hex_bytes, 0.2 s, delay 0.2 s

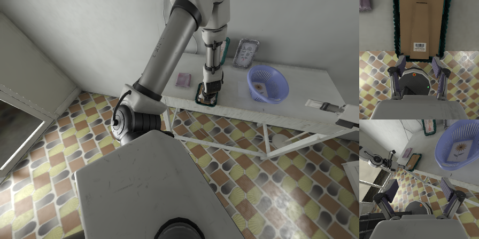R 510 378 292, -54 42 73, 81 50 31, 96. L 159 573 467, 10 93 36, 97 0 -26, 63. Camera 628, 0 87 50, 100 0 0

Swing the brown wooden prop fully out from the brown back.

8008008018008008000057DF7E98A9800800800574
